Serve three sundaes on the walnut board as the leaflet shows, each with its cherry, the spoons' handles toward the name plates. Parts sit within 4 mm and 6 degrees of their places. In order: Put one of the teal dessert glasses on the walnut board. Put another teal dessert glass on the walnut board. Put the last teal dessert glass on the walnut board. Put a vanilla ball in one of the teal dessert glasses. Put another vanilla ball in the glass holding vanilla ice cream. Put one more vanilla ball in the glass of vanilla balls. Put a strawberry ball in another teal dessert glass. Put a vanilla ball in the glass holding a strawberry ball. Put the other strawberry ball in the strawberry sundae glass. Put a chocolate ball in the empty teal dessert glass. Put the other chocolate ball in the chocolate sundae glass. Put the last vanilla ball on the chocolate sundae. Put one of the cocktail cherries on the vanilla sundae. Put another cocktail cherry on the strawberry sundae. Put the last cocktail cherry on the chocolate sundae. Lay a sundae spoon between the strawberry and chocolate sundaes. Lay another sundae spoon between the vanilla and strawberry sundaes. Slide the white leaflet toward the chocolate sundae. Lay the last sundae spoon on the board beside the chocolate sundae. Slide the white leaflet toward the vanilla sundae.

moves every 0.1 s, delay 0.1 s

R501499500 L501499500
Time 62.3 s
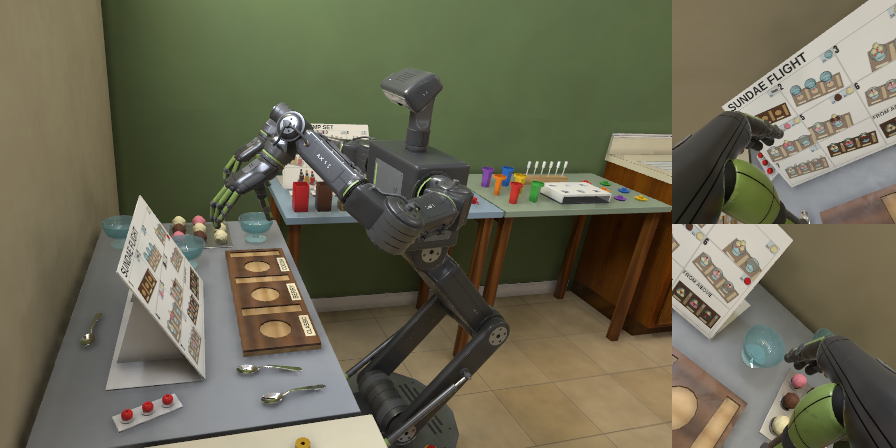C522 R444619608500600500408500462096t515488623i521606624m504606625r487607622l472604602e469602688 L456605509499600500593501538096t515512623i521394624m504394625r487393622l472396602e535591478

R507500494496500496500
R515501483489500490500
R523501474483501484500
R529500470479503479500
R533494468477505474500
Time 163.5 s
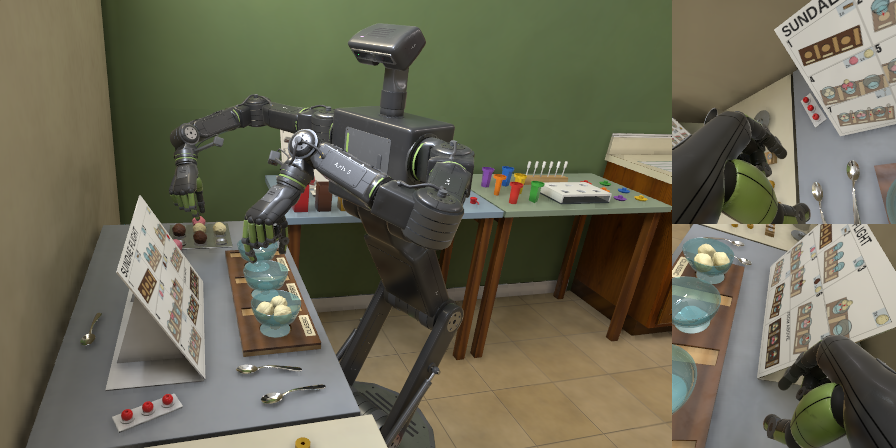C522 R413636587528596506494508400016t515525624i515569626m507543574r490540566l479538559e441577669 L473615484512599491577496563034t515488625i515422626m506456575r490460566l479461560e547579457

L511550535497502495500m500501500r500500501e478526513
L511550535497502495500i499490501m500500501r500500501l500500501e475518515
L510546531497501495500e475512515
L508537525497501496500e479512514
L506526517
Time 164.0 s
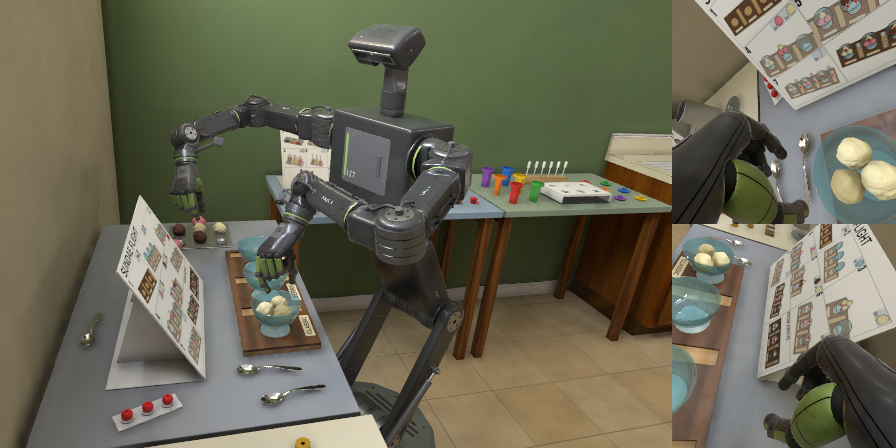C522 R413636587528596506494508400015t515526624i515569626m507543574r490540566l478539560e441577669 L478642502521597485578492562031t515485625i515422625m506456574r490460566l479461560e535591463

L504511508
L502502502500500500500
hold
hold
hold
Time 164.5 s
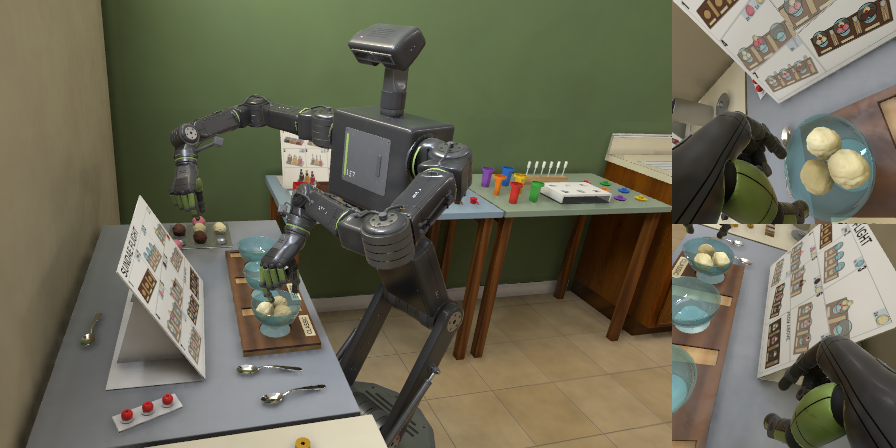C522 R413636587528596506494508400015t515526624i515569626m507543574r490540566l479539560e441577669 L480649507523596484578492561031t515485625i515421625m506456574r490460566l479461560e531594466

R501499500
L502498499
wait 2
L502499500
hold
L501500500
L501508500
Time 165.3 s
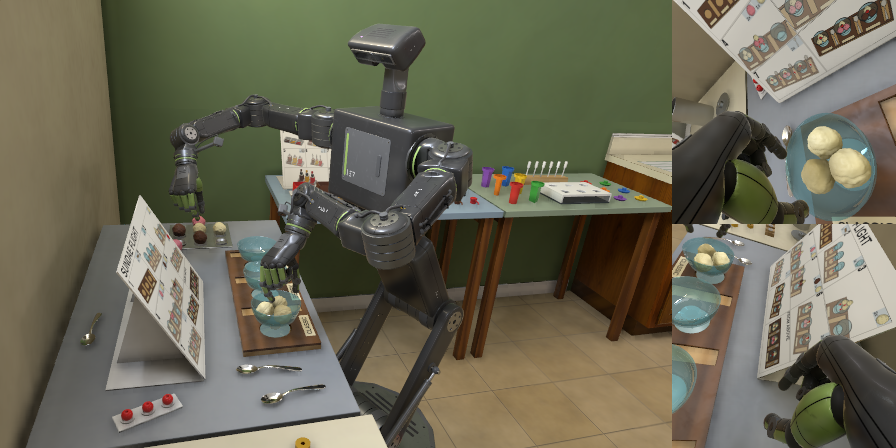C522 R413636587528596506494508400015t515526624i515569626m507543574r490540566l479539560e441577669 L480649507523596484578492561031t515485625i515421625m506456574r490460566l479461560e532594466

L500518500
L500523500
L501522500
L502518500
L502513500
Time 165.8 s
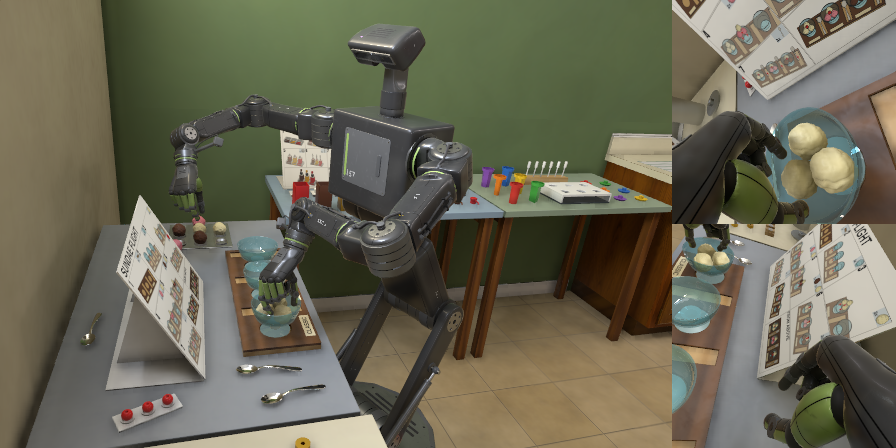C522 R413636587528596506494508400015t515526624i515569626m507543574r490540566l479539560e441577669 L479659507523596484578491561031t515485625i515421625m506456574r490460566l479461560e532599467

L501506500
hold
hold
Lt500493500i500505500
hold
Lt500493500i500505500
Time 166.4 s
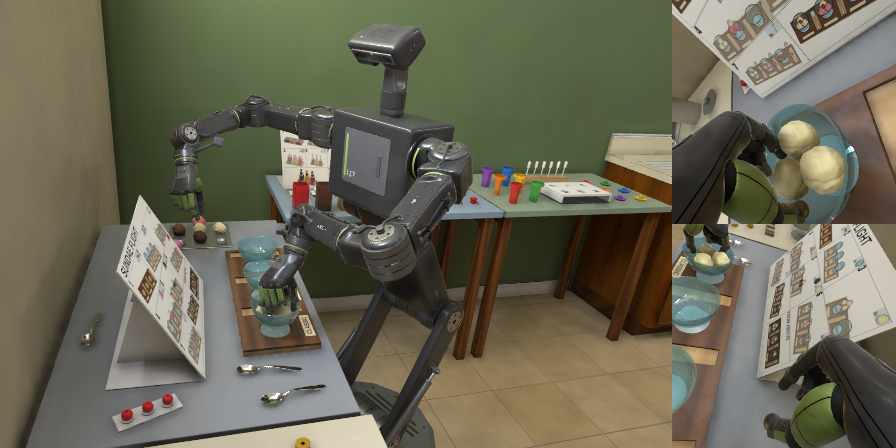C522 R413636587528596506494508400015t515526624i515569626m507543574r490540566l479539560e441577669 L479662507523596484578492561029t515483625i515422625m506456574r490460566l479461560e533601468

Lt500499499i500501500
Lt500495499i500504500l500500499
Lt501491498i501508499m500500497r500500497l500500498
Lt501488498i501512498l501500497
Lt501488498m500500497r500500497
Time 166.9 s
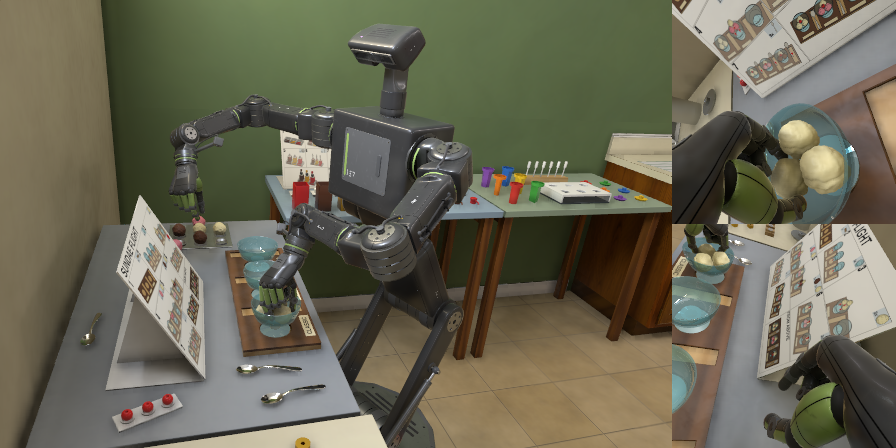C522 R413636587528596506494508400015t515526624i515569626m507543574r490540566l479539560e441577669 L479662507523596484578492561023t515479624i515426626m506456573r490460565l478461559e533601468

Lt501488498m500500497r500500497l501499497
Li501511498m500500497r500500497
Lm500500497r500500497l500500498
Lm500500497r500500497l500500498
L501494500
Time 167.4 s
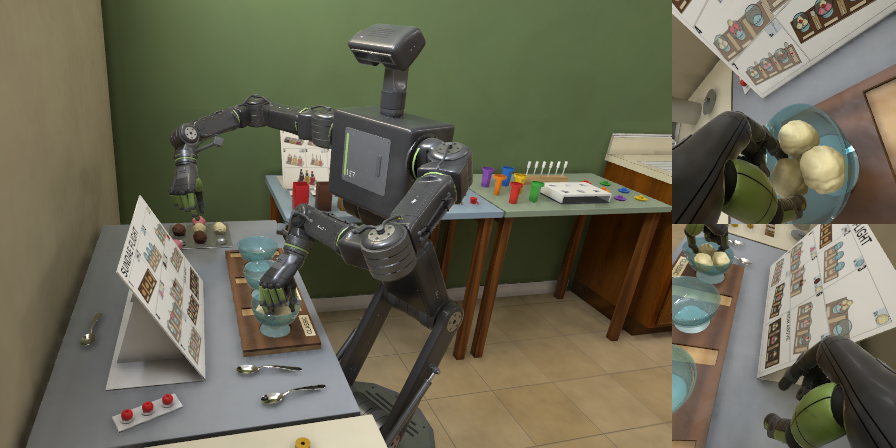C522 R413636587528596506494508400015t515526624i515569626m507543574r490540566l479539560e441577669 L479662507523596484578492561022t515479624i515426625m506456568r490460560l479460555e533601468

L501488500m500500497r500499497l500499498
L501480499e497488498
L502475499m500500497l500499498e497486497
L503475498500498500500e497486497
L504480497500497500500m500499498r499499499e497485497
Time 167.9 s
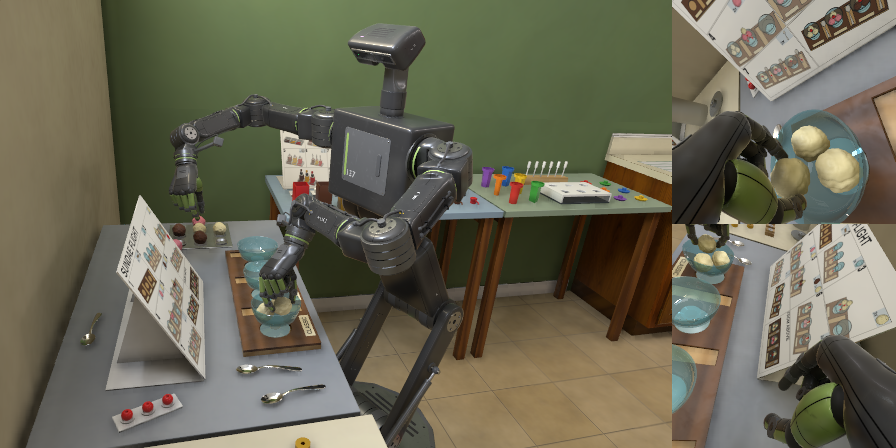C522 R413636587528596506494508400015t515526624i515569626m507543574r490540566l479539560e441576669 L479654507523596484578492561022t515479624i515426625m506456564r490459557l478459552e532597467

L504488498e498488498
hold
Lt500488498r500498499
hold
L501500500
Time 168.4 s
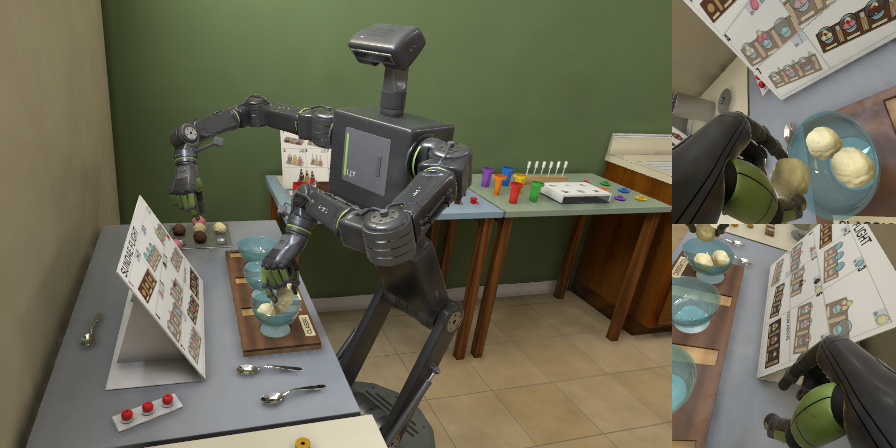C522 R413636587528596506494508400015t515526624i515569626m507543574r490540566l479539560e441577669 L480649506523596484577492564023t515478624i515426625m506455562r490458556l478458551e532593466

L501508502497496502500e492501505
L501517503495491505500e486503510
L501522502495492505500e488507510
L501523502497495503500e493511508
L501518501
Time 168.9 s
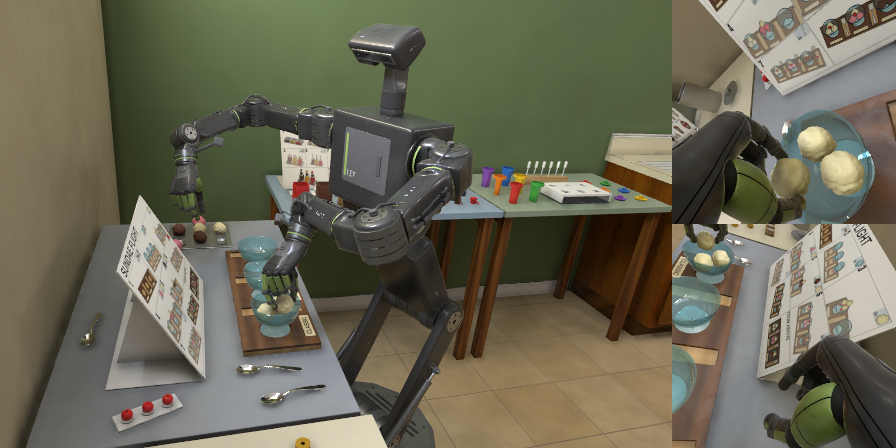C522 R413636587528596506494508400015t515526624i515569626m507543574r490540566l479539560e441576669 L480656507520596481571499570023t515478624i515426625m506455562r490457555l478458551e528594469

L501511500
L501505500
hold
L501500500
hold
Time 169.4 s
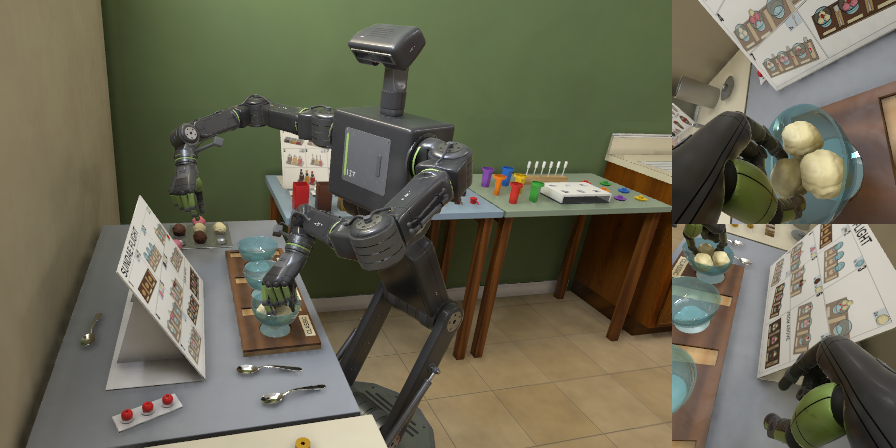C522 R413636587528596506494508400015t515526624i515569626m507543574r490540566l479539560e441576669 L480662507520596481570500572023t515478624i515426625m506455562r490457555l478458551e527597470

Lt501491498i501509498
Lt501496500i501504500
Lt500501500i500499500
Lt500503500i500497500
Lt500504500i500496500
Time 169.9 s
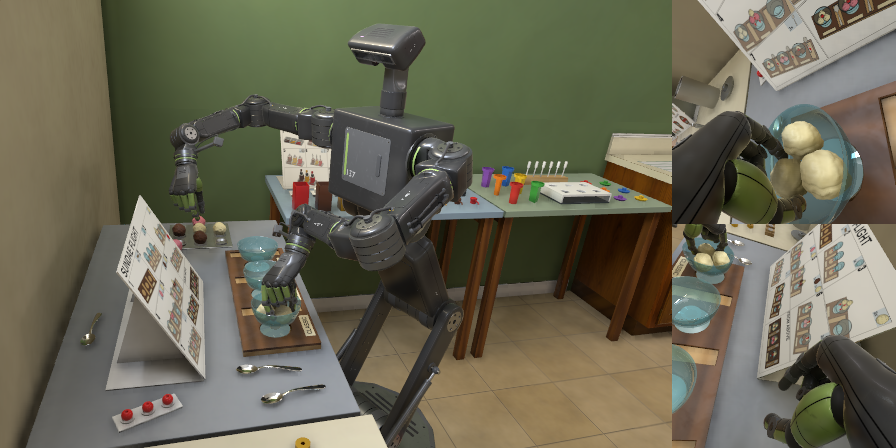C522 R413636587528596506494508400015t515526624i515569626m507543574r490540566l479539560e441576669 L480662507520596481570500572025t514480625i515425625m506455562r490457555l478458551e527597470

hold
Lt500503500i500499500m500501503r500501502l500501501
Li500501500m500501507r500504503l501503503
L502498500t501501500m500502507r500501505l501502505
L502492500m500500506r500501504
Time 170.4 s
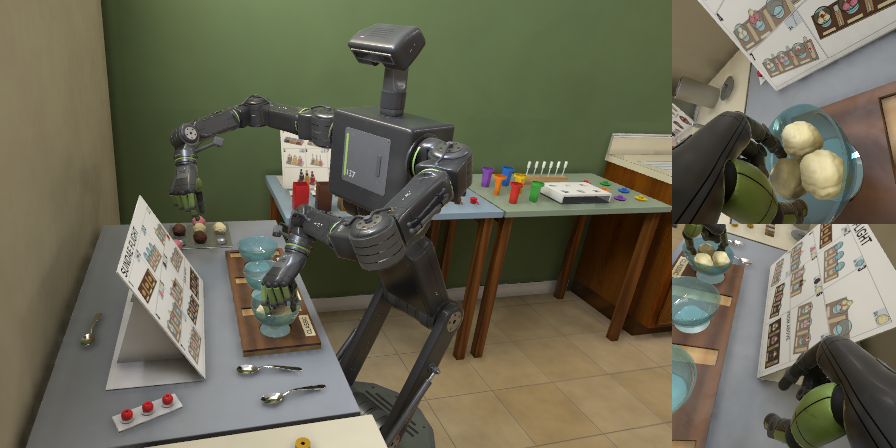C522 R413636587528596506494508400015t515526624i515569626m507543574r490540566l479539560e441576669 L480662507520596481570500572029t514483625i515422625m506456567r490459558l478461553e527597470

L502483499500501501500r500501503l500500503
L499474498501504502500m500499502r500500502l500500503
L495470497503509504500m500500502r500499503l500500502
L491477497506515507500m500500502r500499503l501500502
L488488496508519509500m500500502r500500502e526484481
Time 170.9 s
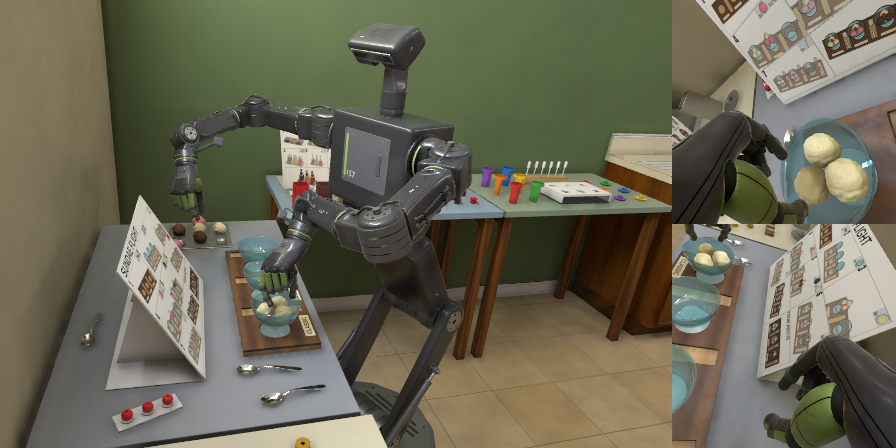C522 R413636587528596506494508400015t515526624i515569626m507543574r490540566l479539560e441576669 L478651506514597482576501565029t515484625i515423625m506456572r490459563l478461558e530592467

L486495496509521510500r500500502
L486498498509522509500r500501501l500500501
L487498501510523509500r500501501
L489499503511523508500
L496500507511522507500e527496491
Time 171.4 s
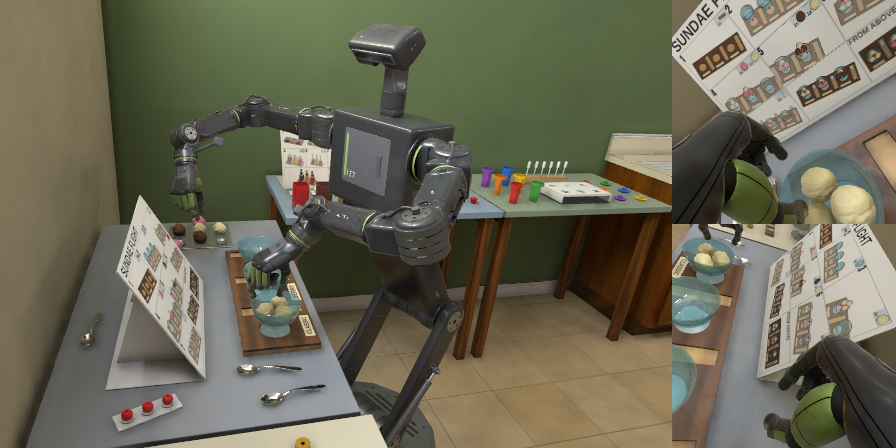C522 R413636587528596506494508400015t515526624i515569626m507543574r490540566l479539560e441577669 L470649506493600497595507530029t515484625i515423625m506456574r490460566l479461560e545587458

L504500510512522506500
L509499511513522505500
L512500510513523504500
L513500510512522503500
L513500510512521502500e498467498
